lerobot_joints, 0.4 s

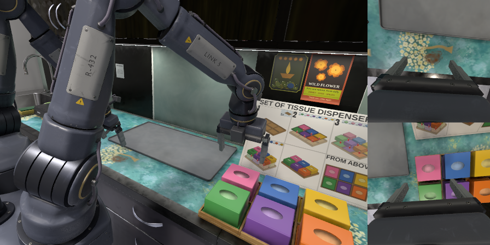R joints -24 20 -64 100 17 45 -47, 447 -427 175, 31 0 -95, 1 -100 0, 110. L joints -65 35 -45 126 -2 21 27, 384 83 89, 28 1 -96, 2 -100 0, 110. Torso joints 525. Base. Camera -81 -565 462, 78 51 -36, 55 -83 3
{"right_j1.pos": -24.3, "right_j2.pos": 19.7, "right_j3.pos": -63.8, "right_j4.pos": 100.2, "right_j5.pos": 17.2, "right_j6.pos": 45.3, "right_j7.pos": -47.4, "right_grip.pos": 100, "left_j1.pos": -64.9, "left_j2.pos": 35.3, "left_j3.pos": -45.3, "left_j4.pos": 126.3, "left_j5.pos": -2.4, "left_j6.pos": 21.1, "left_j7.pos": 27.2, "left_grip.pos": 100, "t1.pos": 525.3, "forward.pos": 0.0, "left.pos": 0.0, "turn_left.pos": 0.0}

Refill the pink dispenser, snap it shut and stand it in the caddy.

{"done": true}
